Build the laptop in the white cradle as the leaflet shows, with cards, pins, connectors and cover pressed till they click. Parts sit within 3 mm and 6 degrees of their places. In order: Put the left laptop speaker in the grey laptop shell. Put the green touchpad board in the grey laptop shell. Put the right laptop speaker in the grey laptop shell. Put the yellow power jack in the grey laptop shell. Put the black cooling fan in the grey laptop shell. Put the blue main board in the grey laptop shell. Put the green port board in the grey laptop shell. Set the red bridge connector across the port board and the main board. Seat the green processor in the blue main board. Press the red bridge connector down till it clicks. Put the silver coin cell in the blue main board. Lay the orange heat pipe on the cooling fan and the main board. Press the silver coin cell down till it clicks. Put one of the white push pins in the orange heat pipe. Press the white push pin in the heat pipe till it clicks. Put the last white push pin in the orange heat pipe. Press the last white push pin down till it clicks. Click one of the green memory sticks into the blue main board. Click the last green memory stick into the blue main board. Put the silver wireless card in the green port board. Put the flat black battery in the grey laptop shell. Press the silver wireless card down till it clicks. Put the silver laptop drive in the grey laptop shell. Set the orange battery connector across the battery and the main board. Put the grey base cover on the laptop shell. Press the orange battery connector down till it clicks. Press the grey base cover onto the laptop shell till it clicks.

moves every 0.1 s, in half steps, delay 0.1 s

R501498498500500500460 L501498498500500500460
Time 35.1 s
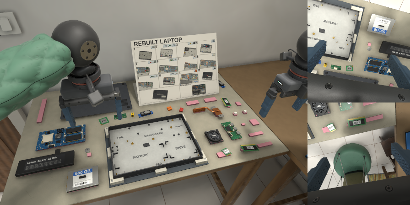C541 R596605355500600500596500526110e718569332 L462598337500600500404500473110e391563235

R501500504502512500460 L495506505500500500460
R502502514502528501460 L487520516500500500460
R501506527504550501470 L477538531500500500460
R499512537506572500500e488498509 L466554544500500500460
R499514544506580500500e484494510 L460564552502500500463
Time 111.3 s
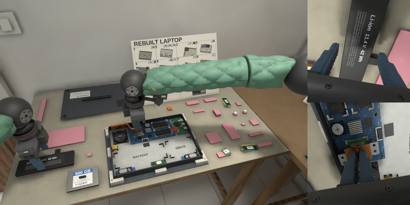C541 R484650375501600500526500403005e608575361 L406649340500600500474500597069e383586216

R503514497
R503508497
R502504500
R502504500
hold
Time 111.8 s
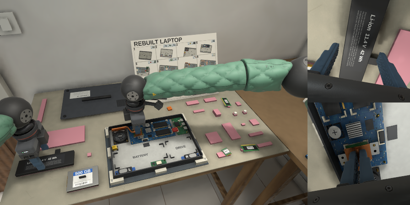C541 R484654375501600500526500403005e608577361 L406649340500600500474500597069e383586216

hold
R501500498500500500510
R501500498500500500508
hold
hold
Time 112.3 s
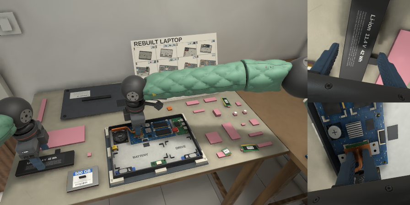C541 R484654375500600500526500403014e608577361 L406649340500600500474500597069e383586216

R504488499500504500500
R506468499500512500500
R526454506500524502500
R560456516500534502500
R591468524500540500510
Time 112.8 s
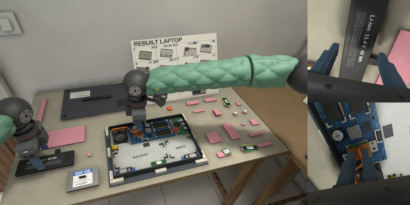C541 R489647377500600500510500400013e615572361 L406649341500600500474500597069e383586216

R611482529500542500500e582484506
R616494532500542500500
R615496530498542500500
R613498531498540500500
R615496530500540498500
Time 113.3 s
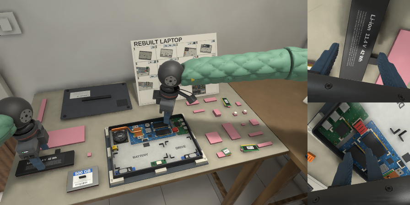C541 R520645386499600500470500404023e644569362 L406649340500600500474500597069e383586215

R615496530500540498500
R616498532500542500500e585500486
R613500531500542500500
R615496530500540500500
R618496532500540498500
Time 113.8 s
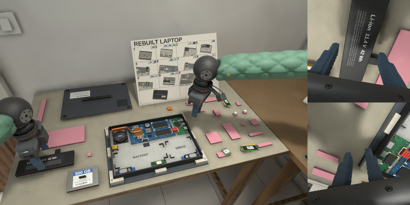C541 R550645395499600500436500423023e671568357 L406649340500600500474500597069e383586215

R618498532500542498500e577506476
R618498532500542500500e576502472
R616498532500542500500
R609500530500540500500
R600504526500540500500
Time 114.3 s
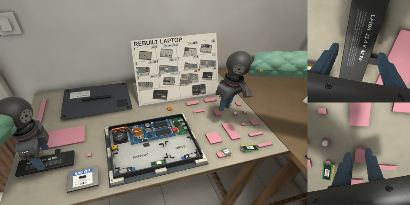C541 R581645404500600500412500453023e694569348 L406649340500600500474500597069e383586215

R577512519500536500500
R551522514500528498500
R526520506500518498500e499508502
R511510501
hold
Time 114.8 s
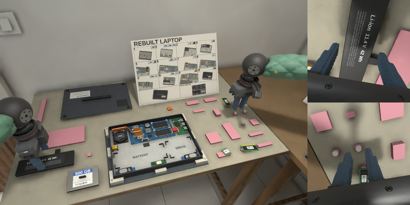C541 R593650407500600500403500474023e701571344 L406649341500600500474500597069e383586215

hold
R501496498
hold
hold
R500498498
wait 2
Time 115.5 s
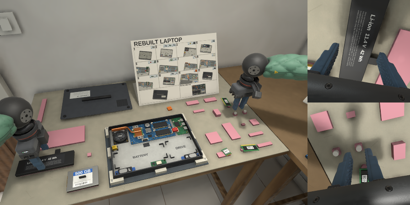C541 R593649407500600500404500474023e701571344 L406649341500600500474500597069e383586215

hold
R504514499500500502500
R504530499
R504536499
R502528500
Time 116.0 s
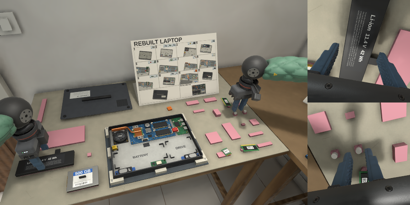C541 R593654407500600500404500474023e701573345 L406649340500600500474500597069e383586215

R502516500
R502504500502500500483
hold
R501498498
hold
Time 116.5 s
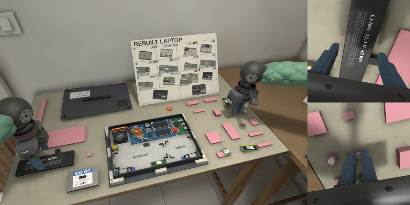C541 R593657407500600501404500474010e701574345 L406649340500600500474500597069e383586215

R502494500
R502474500
R495452497
R473436490e472474511
R444434483e452468521
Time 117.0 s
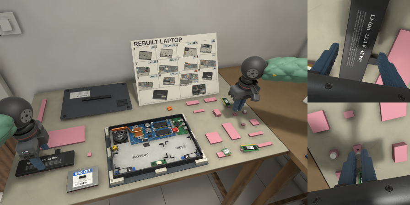C541 R591649407500600501403500474010e700570345 L406649340500600500474500597069e383586215

R414450479e428476533
R395476475e408490542
R382490474e398496545
R384496474e395498541
R383496470e394500537
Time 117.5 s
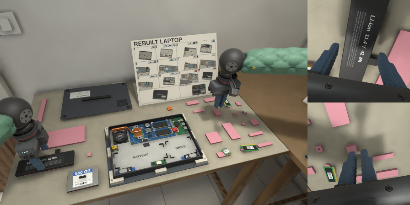C541 R562642400500600500404501474010e678565354 L406649341500600500474500597069e383586216

R387498471e392500532
R383498472
R383496472
R383496472 L502496500
R386496473
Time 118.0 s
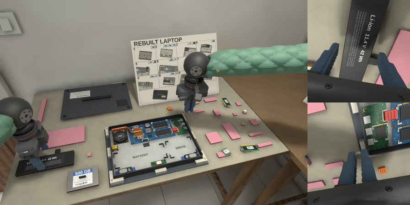C541 R530642393500600500403500474010e651564360 L406649341500600500474500597069e383586215

R383496472e377506511
R383496472
R383496472
R388500473
R395502475
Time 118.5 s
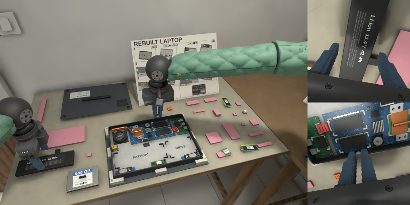C541 R498642386500600500403500474010e621565360 L406649340500600500474500597069e383586216

R407508476
R440520484500502502500
R466526490
R491516496
hold
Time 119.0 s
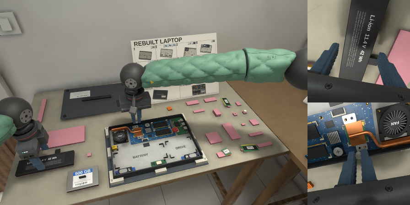C541 R482648382500600500403500475010e606569359 L406649341500600500474500597069e383586216

hold
R502496500
R502498500
R502506500
R502512500500498498500
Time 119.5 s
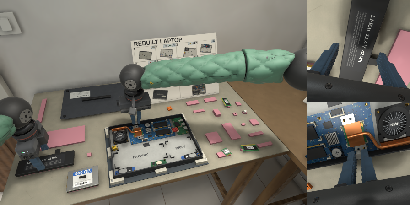C541 R482648382500600500403500475010e606569359 L406649340500600500474500597069e383586216

R502514500
R501512498
R503510497
R504508499
R502506500
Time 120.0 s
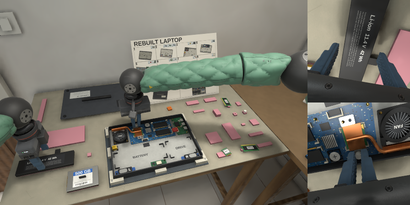C541 R482652382501600500404501474010e605571359 L406649341500600500474500597069e383586216

R502504500
hold
hold
R502500500500500500510
R501500498500500500507
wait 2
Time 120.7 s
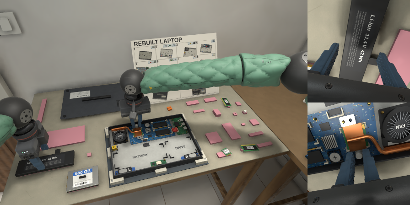C541 R482653382501600500404501474017e605572359 L406649341500600500474500597069e383586216

R502496500
R502488500
R502482500
R503484497
hold
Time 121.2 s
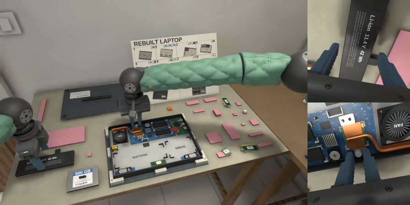C541 R482651382501600500404501474017e605571359 L406649341500600500474500597069e383586216

hold
R502498500500500502490
hold
R502496500500500500500
hold
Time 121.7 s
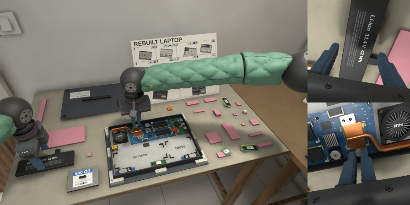C541 R482651382500600500404500474004e605571359 L406649341500600500474500597069e383586216

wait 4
R504498499
hold
R504496499
hold
hold
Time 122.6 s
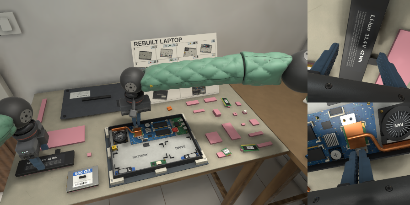C541 R482651382500600500404500474004e606571359 L406649341500600500474500597069e383586216

R501508498e483514498
R501520498e481518499
R501522498
R504530499
R504532499
